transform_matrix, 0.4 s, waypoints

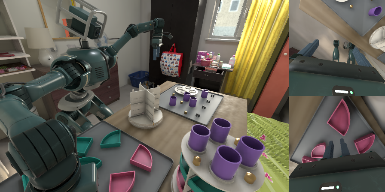R 355 -680 882, -1 1 -100, -88 -47 0, 22. L 460 170 1067, 0 0 -100, -12 -99 0, 110. Base. Camera 515 -791 1240, -13 88 -46, 99 15 2
right matrix: 0.470 -0.883 -0.008 0.355 -0.883 -0.470 0.009 -0.680 -0.012 0.003 -1.000 0.882; gripper: 0.022
left matrix: 0.993 -0.120 -0.001 0.460 -0.120 -0.993 -0.003 0.170 0.000 0.003 -1.000 1.067; gripper: 0.110
base: 0.000 0.000 0.000

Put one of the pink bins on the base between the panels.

right matrix: 0.369 -0.929 -0.008 0.328 -0.929 -0.369 0.002 -0.743 -0.005 0.007 -1.000 0.852
left matrix: 0.994 -0.106 0.005 0.460 -0.106 -0.994 0.001 0.169 0.005 -0.002 -1.000 1.066; gripper: 0.109
